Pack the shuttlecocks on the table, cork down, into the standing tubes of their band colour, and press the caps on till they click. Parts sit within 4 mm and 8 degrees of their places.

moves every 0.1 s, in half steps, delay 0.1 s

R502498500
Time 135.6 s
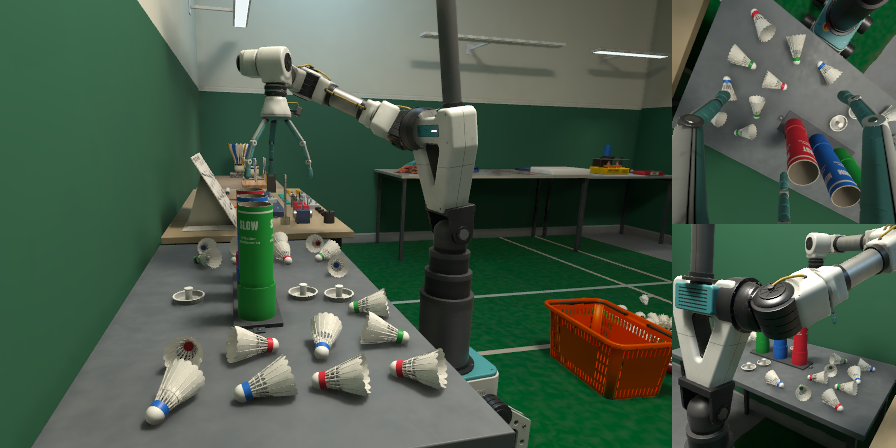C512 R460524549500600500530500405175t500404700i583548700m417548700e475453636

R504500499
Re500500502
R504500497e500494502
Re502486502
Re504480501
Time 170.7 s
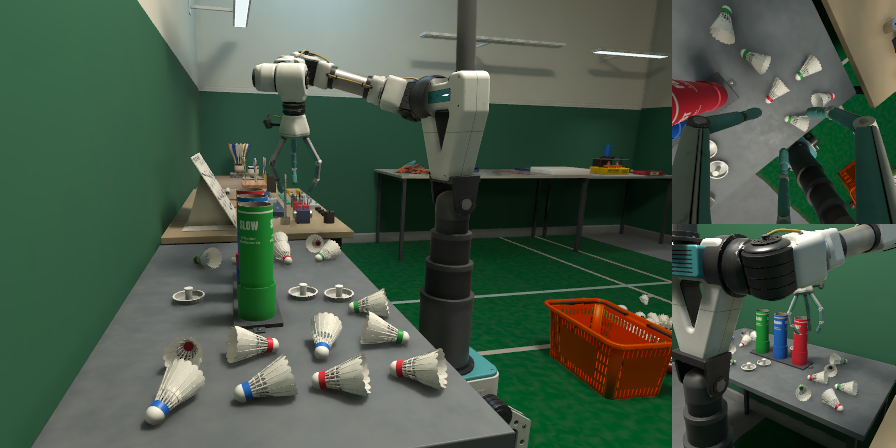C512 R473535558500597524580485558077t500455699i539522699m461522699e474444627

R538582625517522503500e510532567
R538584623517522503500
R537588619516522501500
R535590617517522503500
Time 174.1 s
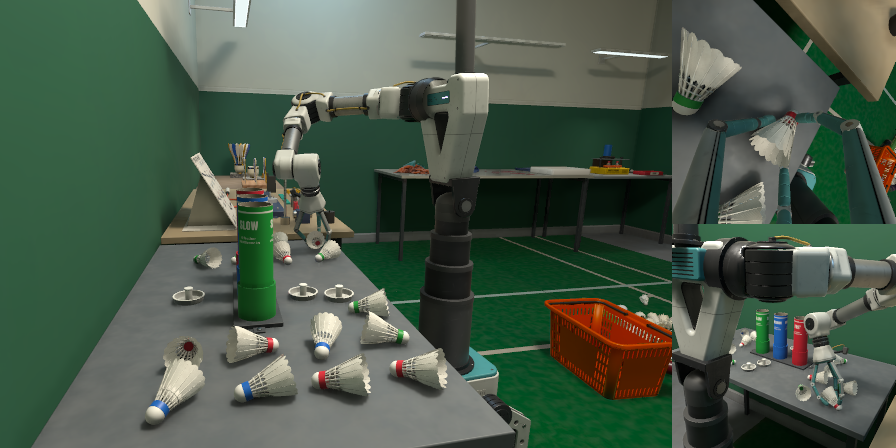C512 R487586604508590543593478528036t500478700i523513699m478513700e476473647

R502482498t500506499i493496499m507496498
R501462496498500500500t500505499m505497499
R497434486496500501500
R493408477492500502500t500502500i498499500m502499500
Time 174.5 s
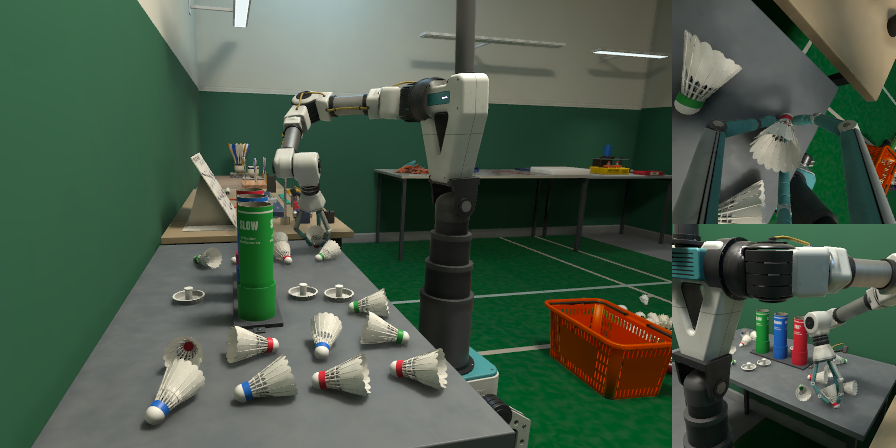C512 R486584604508590543593478528026t500481698i517510698m483510698e476472647

R483388459488500502500t500502500e511440522
R476376442484500503500i498499500
R468374425480500504500t500503500i498498500m502499500
R464376414478500504500
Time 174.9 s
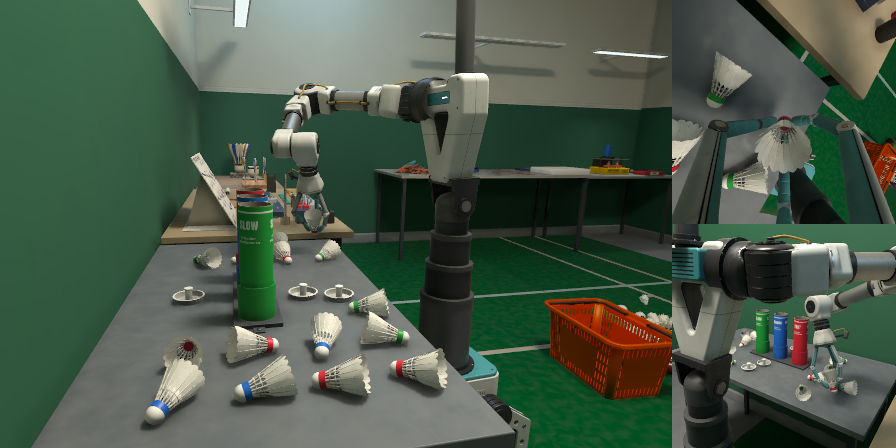C512 R484570598507592538594481529024t500482698i516510698m484510698e478464650

R460382406478500504500i497498499m503498500
R456388399478500504500t500503500i496497499
R453396393478500504500t500503499m503498499e495456466
R452400389478500503500
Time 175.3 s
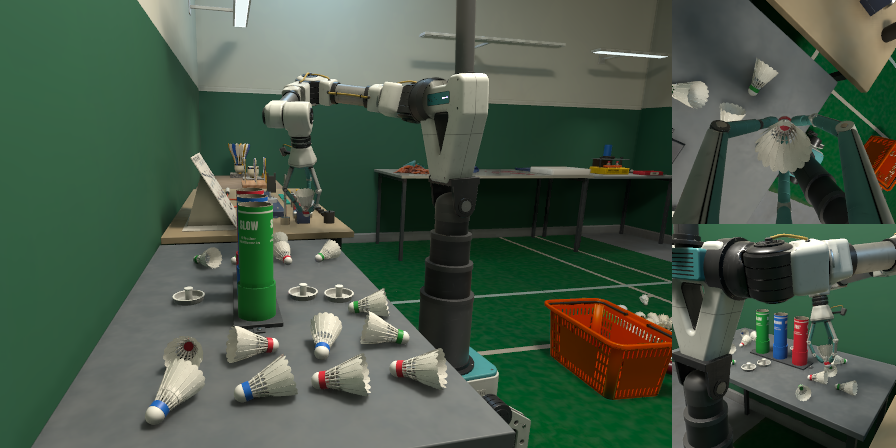C512 R477552584505596527594486531023t500483699i516510699m484509699e478456649

R452404387478500504500
R452406385478500504500m503498499
R449410384477500505500
R449410382477500505500
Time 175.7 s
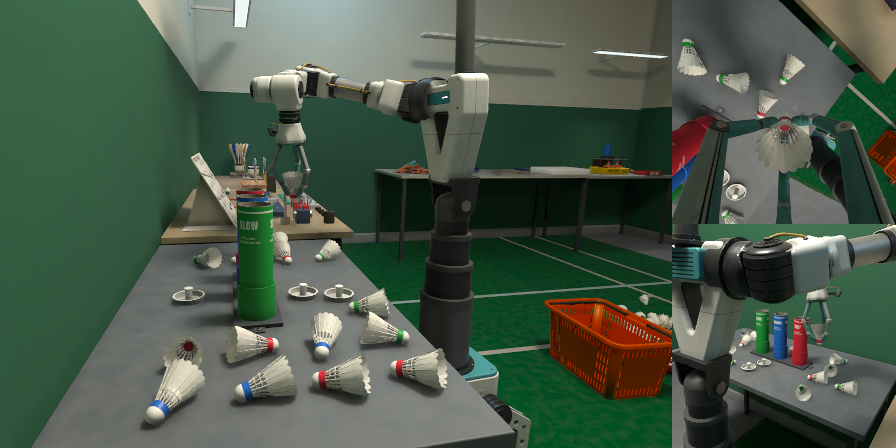C512 R469537567503599517594492532023t500483699i516509699m484509698e476450641

R449414382477500505500
R448416380477500505500
R448422378478500504500
R446430377478500504500e493484428
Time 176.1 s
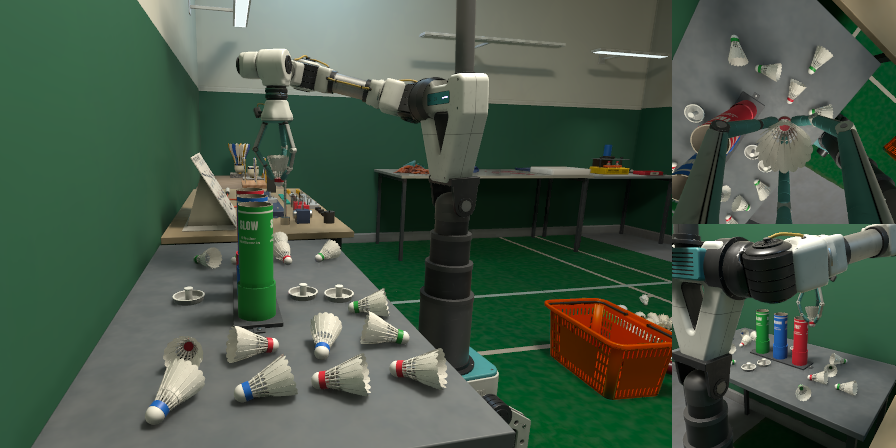C512 R460524548501600505594498533023t500483699i516509699m484509698e475446632

R446456378478500504500e492494424
R449488384478500504500
R460528408480500504500
R475556438484500503500t500504499i495498498m504498499
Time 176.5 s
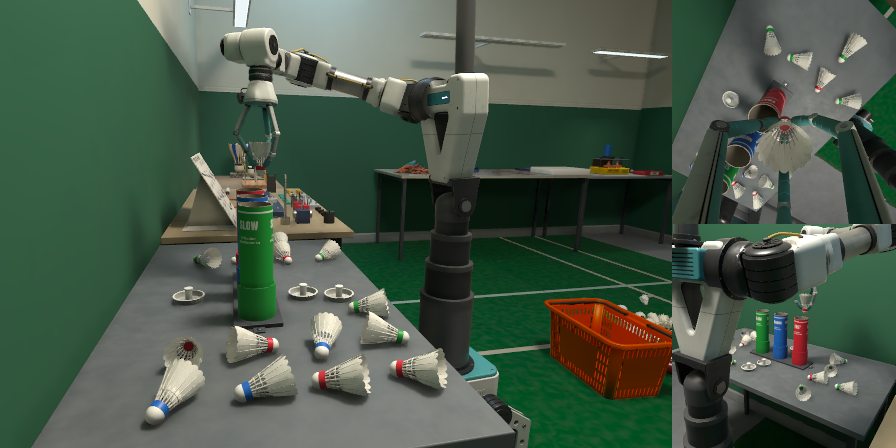C512 R451516528499600494594503533023t500483699i516509699m484509698e473445619

R487564466t500503500i496498499m503499500
R495556485
R498538492496500503500m504499499
hold
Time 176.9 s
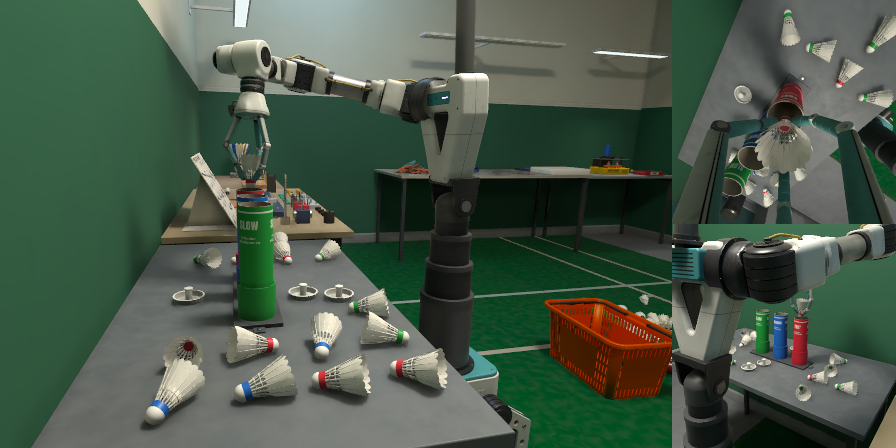C512 R448525520498599487594506533023t500484699i515510699m484510699e472450616

hold
hold
hold
hold
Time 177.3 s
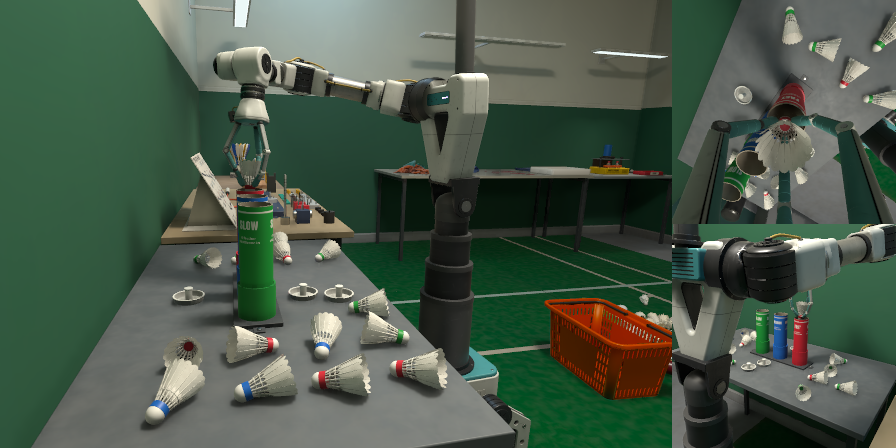C512 R447528520497599486594507533022t500484699i516510699m485510699e471452616

R504500499508500498500t500501499i498499499m502499499
R504500497516500497500t500499500i500500501m500500501
R503502495522500496500i501500500m499501500
R503502495524500497500t500498500i501501500m498501500
R504500497518500498500t500498500i502501499
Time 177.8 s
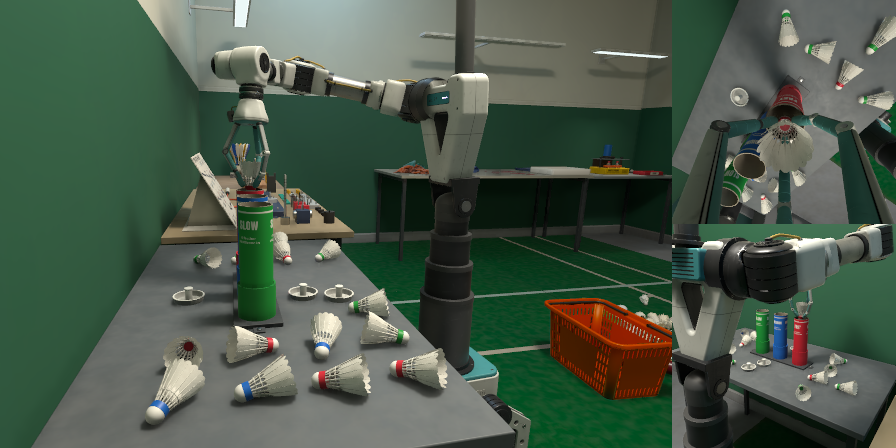C512 R447528520499600492594504533025t500483699i517510700m484510699e471451612

Rt500497500i503502500m497501500
Rt500490500i508504500m492504500
R502498500t500489500i508504500m492504500
Ri506503500
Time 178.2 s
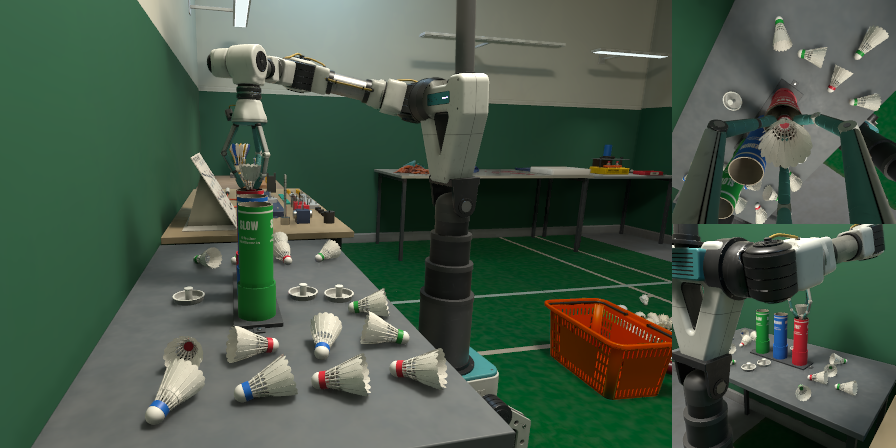C512 R448528520500600500594500533033t500478699i520512699m480512699e472450607

hold
hold
hold
hold
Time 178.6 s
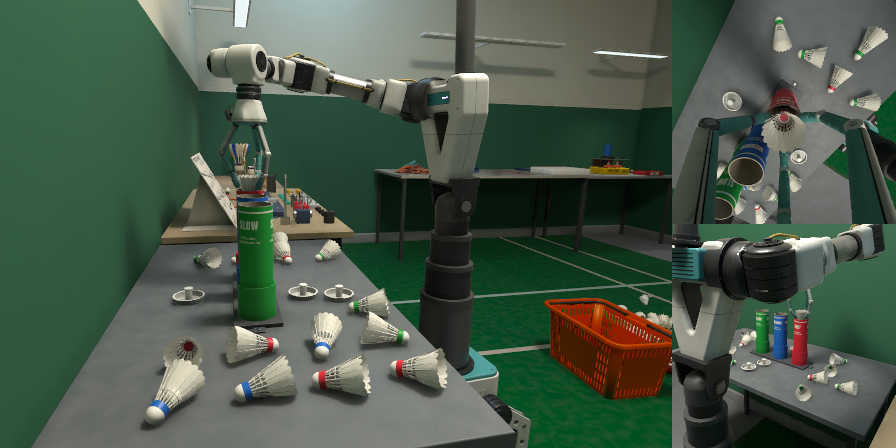C512 R448528520500600500594500533047t500470699i526515699m474515699e472450606

R504498497503500504500
R505498495506500507500
hold
R505496495505500505500
hold
